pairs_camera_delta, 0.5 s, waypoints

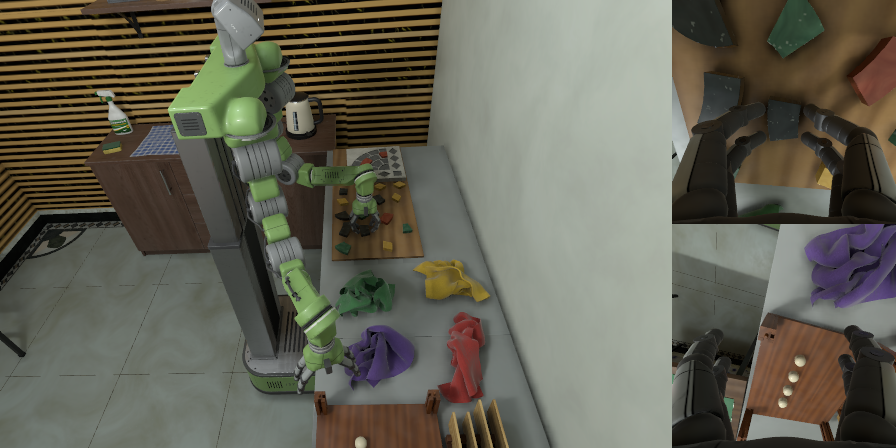R -22 379 997, 7 74 67, 96 -24 17, 126, tips 18 -74 147, 18 74 147, -18 74 147, -18 -74 147. L 115 13 1590, 6 74 68, 99 -10 2, 41, tips 18 29 147, 18 -28 147, -18 -29 146, -18 29 147. Base. Camera 1129, -6 -73 -68

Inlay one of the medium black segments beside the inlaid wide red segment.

R: position x=+0 y=+0 z=+0 rotation rx=-0.2 ry=-0.2 rz=+0.0 index index_x=+0 index_y=+0 index_z=+0 middle middle_x=+0 middle_y=+0 middle_z=+0 ring ring_x=+0 ring_y=+0 ring_z=+0 | L: position x=+0 y=+5 z=+4 rotation rx=-0.1 ry=-0.4 rz=-0.6 grip=-5 thumb thumb_x=+0 thumb_y=-4 thumb_z=+0 index index_x=+0 index_y=+3 index_z=+0 middle middle_x=+0 middle_y=+2 middle_z=+0 ring ring_x=+0 ring_y=-3 ring_z=+0 | base forward=+0 left=+0 turn_left=+0.0
